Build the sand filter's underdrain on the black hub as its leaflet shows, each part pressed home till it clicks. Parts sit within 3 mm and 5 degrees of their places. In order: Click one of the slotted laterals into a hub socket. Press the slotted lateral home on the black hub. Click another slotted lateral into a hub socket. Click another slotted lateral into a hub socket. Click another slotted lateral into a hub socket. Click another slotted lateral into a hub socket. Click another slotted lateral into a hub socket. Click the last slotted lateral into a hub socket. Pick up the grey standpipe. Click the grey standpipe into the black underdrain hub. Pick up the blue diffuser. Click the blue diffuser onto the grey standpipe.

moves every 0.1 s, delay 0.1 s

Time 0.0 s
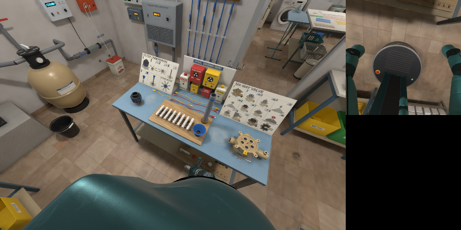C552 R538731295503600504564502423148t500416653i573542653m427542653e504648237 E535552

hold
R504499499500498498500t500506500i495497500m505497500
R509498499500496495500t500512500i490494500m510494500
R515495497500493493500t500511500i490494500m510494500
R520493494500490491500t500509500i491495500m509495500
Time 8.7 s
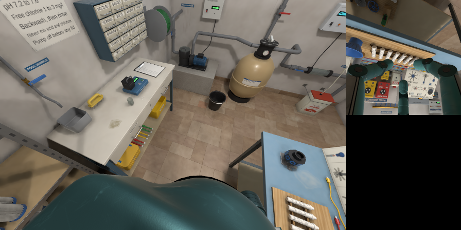C552 R594670234564576494538475589044t500470653i526515652m474515652e504649239 E535552

B563500501
B567500501
B570500500
B572500500
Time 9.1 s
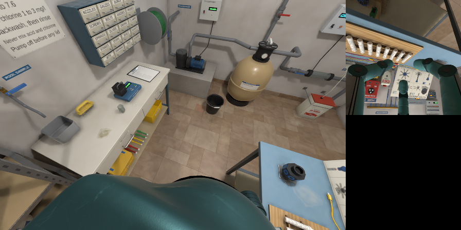C552 R594670234564577494538475589044t500470653i526515652m474515652e505649241 E535552

B574500500
B575500500
B576500500
B576500501
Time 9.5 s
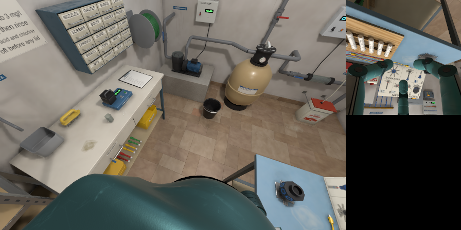C552 R594670234564577494538475589044t500470653i526515652m474515652e502649238 E535552

B576500501
B574500500
B573500500
B571500500
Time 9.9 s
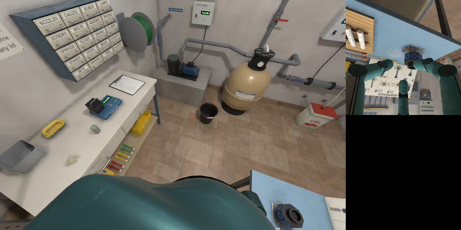C552 R594670234564577494538475589044t500470653i526515652m474515652e502649237 E535552

B568500501
B564500500
B560500500
B556500500
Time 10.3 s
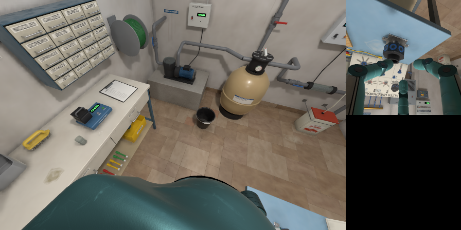C552 R594670234564577494538475589044t500470653i526515652m474515652e503649238 E535552

B552500501
B546500500
B541500500
B535500500
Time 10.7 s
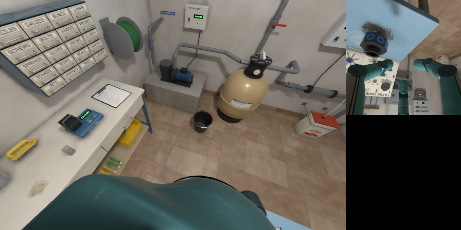C552 R594670234564577494538475589044t500470653i526515652m474515652e503649238 E535552

B529500500
B522500500
R499500498500500500500 B515500500
B509500500
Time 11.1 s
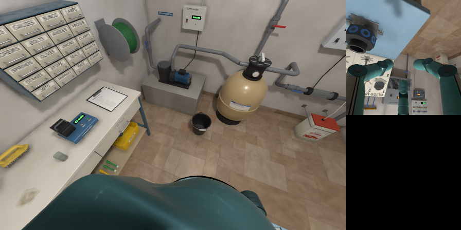C552 R594670234564577494538475589044t500470653i526515652m474515652e504649239 E535552

B503500499
R499499499 B500500494
B499500486
B500500476
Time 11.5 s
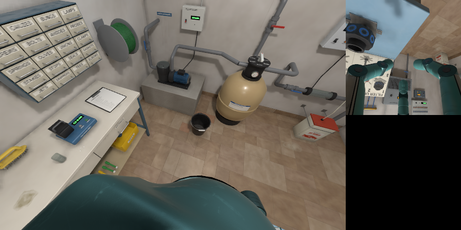C552 R594670234564577494538475589044t500470653i526515652m474515652e505649241 E535552

R500500500 B500500468
B500500460
B500500452
R500500499 B500500445
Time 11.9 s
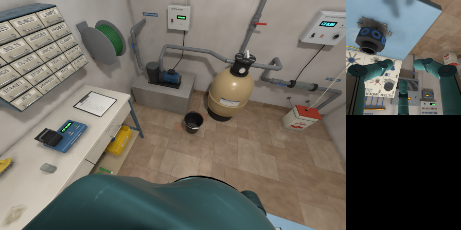C552 R594670234564577494538475589044t500470653i526515652m474515652e504649241 E535552

B500500439
B500500433
B500500428
R500500500 B500500424
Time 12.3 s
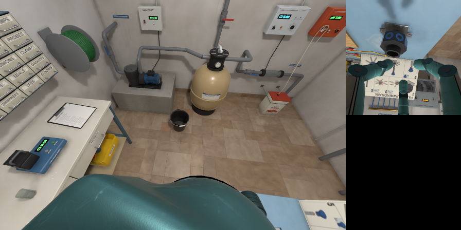C552 R594670234564577494538475589044t500470653i526515652m474515652e504649241 E535552

B500500420
B500500417
B500500415
B500500414
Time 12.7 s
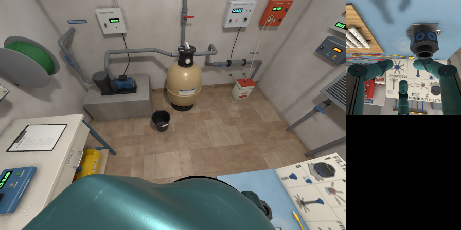C552 R594670233564577494538475589044t500470653i526515652m474515652e504649241 E535552

B500500414
R500500500 B500500415
B500500417
B500500419
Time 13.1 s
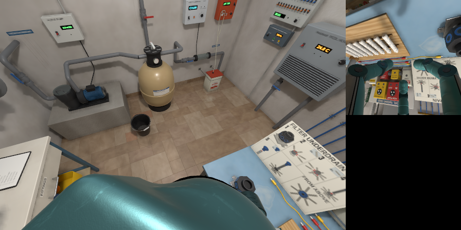C552 R594670233564577494538475589044t500470653i526515652m474515652e504649241 E535552

B500500422
B500500427
B500500432
B500500438
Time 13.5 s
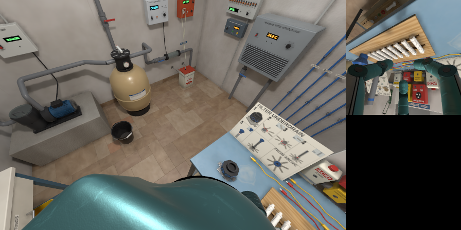C552 R594670233564577494538475589044t500470653i526515652m474515652e504649241 E535552

B500500444
B500500451
R500500501 B500500459
B500500467
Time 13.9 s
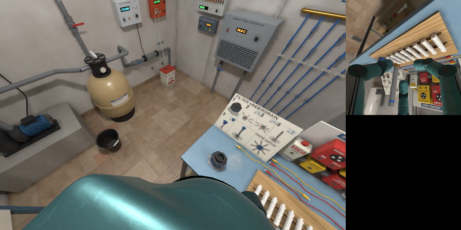C552 R594670233564577494538475589044t500470653i526515652m474515652e504649241 E535552

B500500476
B500500484
R500500501
hold
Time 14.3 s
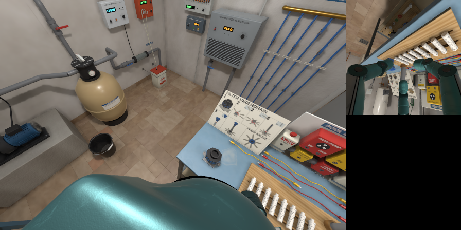C552 R594670234564577494538475589044t500470653i526515652m474515652e505649241 E535552

hold
hold
B500500500 E495500
E477501
E447502
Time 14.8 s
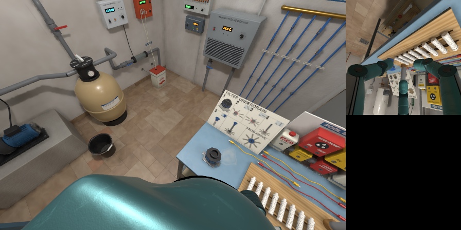C552 R594670235564577495537475590044t500470653i526515652m474515652e505649241 E535552

E412504
E381505
E361506
E355506
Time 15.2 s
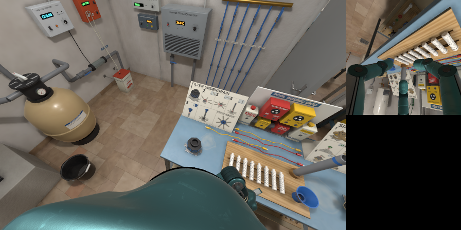C553 R584669274560577523495475597044t500470653i526515652m474515652e500648241 E509553

E362506
E382505
E413504
hold
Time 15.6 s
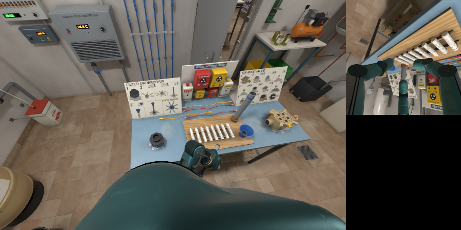C555 R554669308542577548450475583044t500470653i526515652m474515652e496648240 E481555

hold
hold
hold
hold
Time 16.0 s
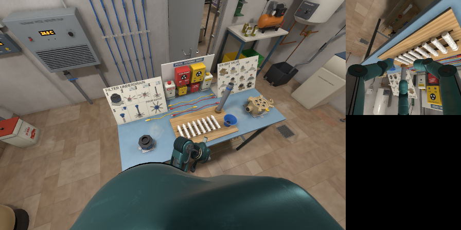C555 R544669314536577553440475576044t500470653i526515652m474515652e495648239 E474555

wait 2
R494505508499498499500
R488511516498495499500
R479516524497492498500
R473518529496490497500
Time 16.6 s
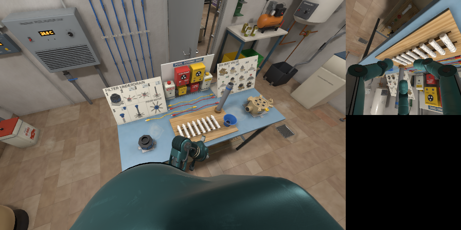C555 R542671317535577553438477575044t500470653i526515652m474515652e496648240 E474555

R469522533497488496500
R468524534498487495500
R465523533496488496500
R463518532494490497500
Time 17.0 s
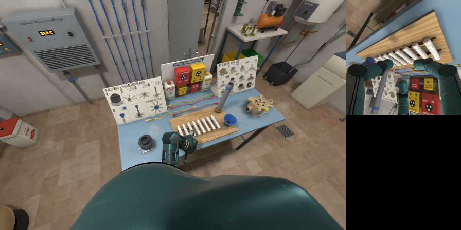C555 R530680330531578555425485565044t500470653i526515652m474515652e497648245 E474555

R462513529491494497500
R465508525490497497500
R475508519492499498500
R487510514495500499500
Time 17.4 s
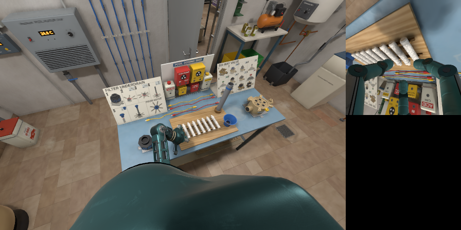C555 R513687343531583547419497558044t500470653i526515652m474515652e493646263 E474555

R496508508497500500500
R500504503
hold
R501500500
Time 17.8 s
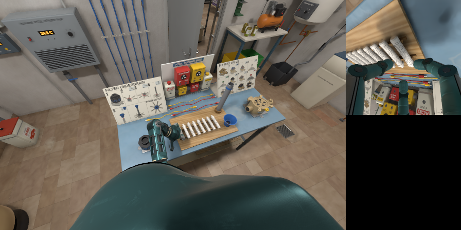C555 R511690346532584544419500559044t500470653i526515652m474515652e492645266 E474555

hold
hold
R503508504
R506515507
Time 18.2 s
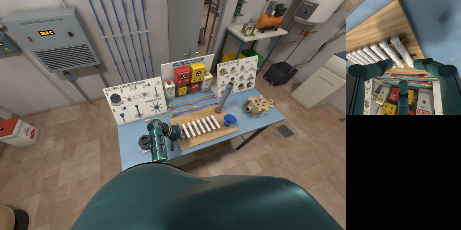C555 R511690346531584544419500558044t500470653i526515652m474515652e492645267 E474555

R507518509
R507518509
R507518509
R507518509501500500500
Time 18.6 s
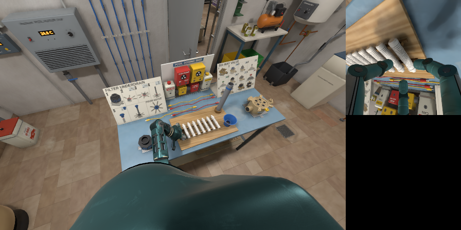C555 R514697349531584544419500559044t500470653i526515652m474515652e492644269 E474555

R507517509
R506515508
R504511506
R503509505t500503500i498499500m502499500
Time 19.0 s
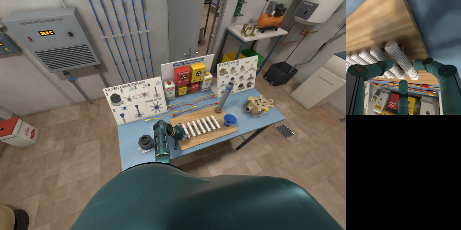C555 R517704353531584545419499559044t500470653i526515652m474515652e493642274 E474555

R502506504t500506500i496498500m504498500
R501503502
R501502500t500506500i496498500m504498500
R501501500t500500499i496498500m504498500
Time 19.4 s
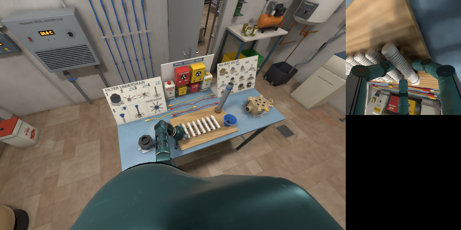C555 R518706355531584545419499559036t500474653i523513652m477513652e493641276 E474555

R501501501i496498500m504498500
R501501501t500498500i496498500m504498500
R501501501i496498500m504498500
R502500501t500505498i493496497m507496497
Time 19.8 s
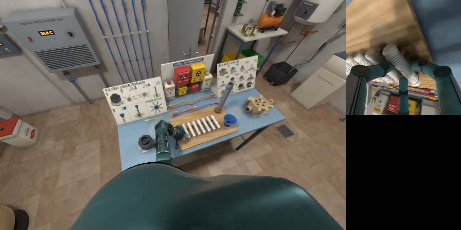C555 R518707355531584545419499559030t500474652i520511652m480511652e493641276 E474555

R502500501t500519491i477487486m523487486
R502500501t500530483i465480472m535480472
R502501501t500526485i463479470m534481473
Rt500523486i458476463m533482472
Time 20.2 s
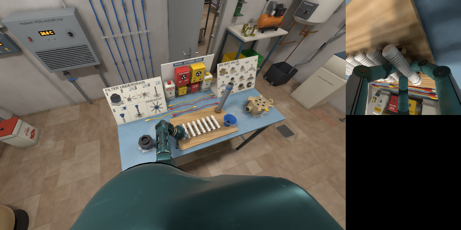C555 R519706356531584545419499559021t500483649i520512652m486508650e493641277 E474555

Rt500515491i458476467m527484477
R500503500m525486479
R500501500i458476466
R500497500
R500491500
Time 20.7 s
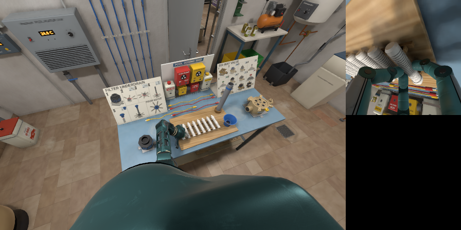C555 R520706356531584545419499559012t500492645i522513653m492504646e493641277 E474555

R500486500t500510493i459476469m521489483
R500483499t500505497i465480477m515493490
R500483499t500504497i466480478m514494491
R500489500i465479476m514494491
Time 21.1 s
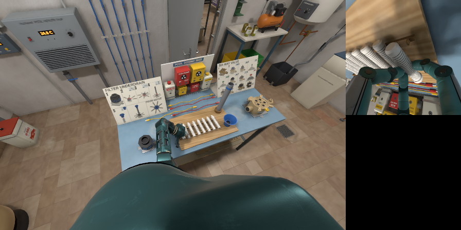C555 R519701356531584545419499558011t500492645i523513653m494504646e493642275 E474555

Rm514494491
Rm514494491
R500500500m514495491
R500499500m514495491
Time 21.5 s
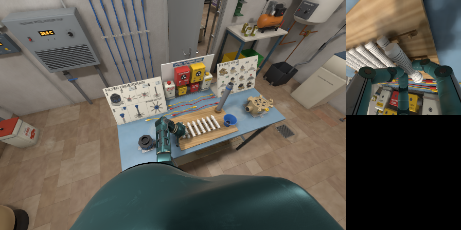C555 R520698356531584545419499559011t500492645i523513653m493504646e493642275 E474555

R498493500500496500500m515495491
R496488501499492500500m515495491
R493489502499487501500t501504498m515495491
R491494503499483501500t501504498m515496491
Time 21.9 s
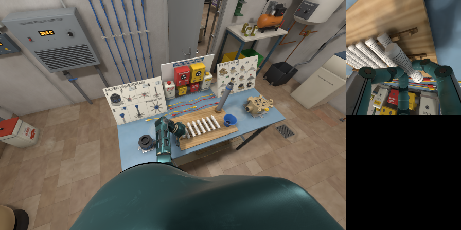C555 R519696356529584546416499554011t500492645i523513653m493504646e494642273 E474555

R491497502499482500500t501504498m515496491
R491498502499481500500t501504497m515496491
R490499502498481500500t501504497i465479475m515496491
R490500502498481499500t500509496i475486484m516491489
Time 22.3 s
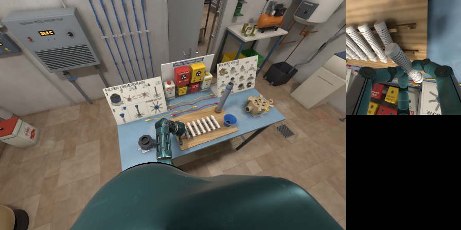C555 R514694357516585550405500531002t500492645i513507649m495503645e494644268 E474555

R490500502498482499500t500510496i483490489m517490488
R489500502499482499500t500488508i510506508m491505507
R489500502499481499500t500493506i506503506m495503506
R488500502498481499500t500495505i504502505m496502505
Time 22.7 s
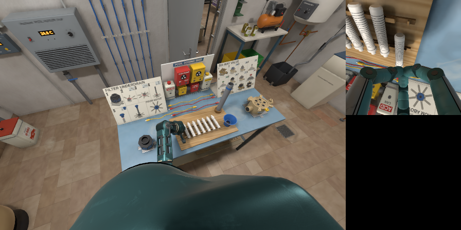C555 R510694358504587550400502505000t500491648i507504647m494503648e495645264 E474555

R491500502498486500500t500502501i499500502m501499502
R496500501t500504500i497498500m504498500
Rt500505500i496498500m505497500
Rt500504500i496498500m505497500
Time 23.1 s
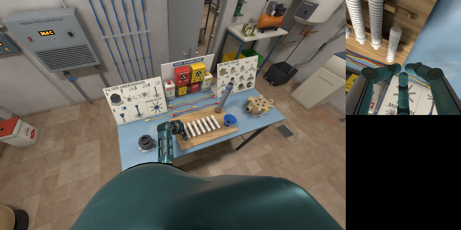C555 R506694359494588547401502485005t500488652i509505652m492505653e495646263 E474555

R500500500500500500500t500504500i496498500
Rt500505500i495497500
R500499500t500505500e500503500
Rt500504498i494496496m507496496e500508501
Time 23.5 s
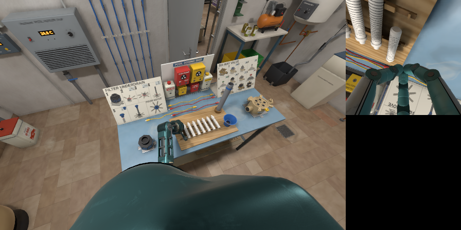C555 R506694359494588547401502485000t500491653i507504654m493504654e495646263 E474555

Rt500505497i493496496e500512501
Re500515502
Rm507496496e500517502
Rt500505498i493496496e500519503
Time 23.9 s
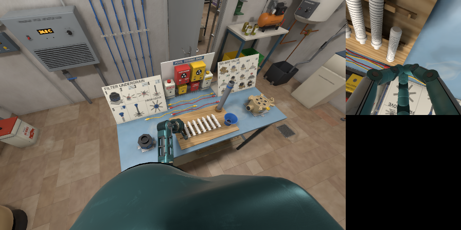C555 R506689359494588548401502485000t500492653i507504654m494504654e495646263 E474555

Re500519504
Re500519505
Re500518505
Re500517505
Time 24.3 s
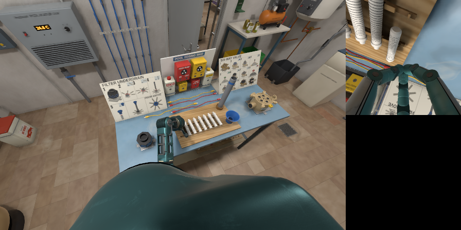C555 R506681359494588548401502485000t500492653i507504653m494504654e495645264 E474555

R500500500e500514504
R500501500i494496496e500510503
Rm506496496e500506502
hold
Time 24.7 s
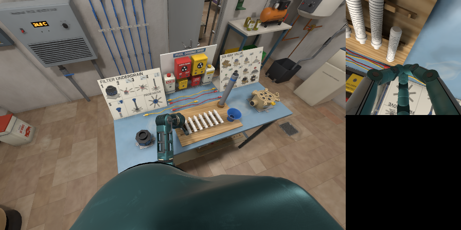C555 R506675359494588547401502485000t500492653i507504653m494504654e495645266 E474555

hold
Rt500504498
hold
hold
R500498502500503499500t500502498i497498497m504498497
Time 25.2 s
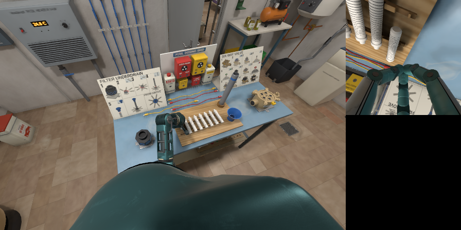C555 R506674359494588548401502485000t500492653i507504653m494504653e495645266 E474555

R500497505501507499500t500491499i506504499m494504499
R500498508502511498500t500481500i517510500m483510500
R501501509502514497500t500479500i520511500m480512500
R501501508500517498500
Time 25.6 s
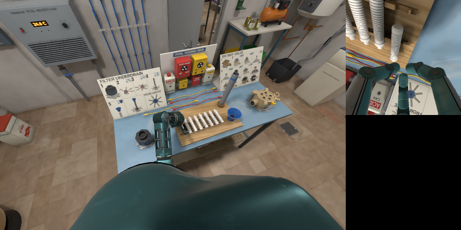C555 R507673362504587550400505499029t500475653i520511653m481511653e494644270 E474555

R500501506499518499500i507504500
R499501504498518499500
R498500502498518498500
R498499501498518498500m501500500
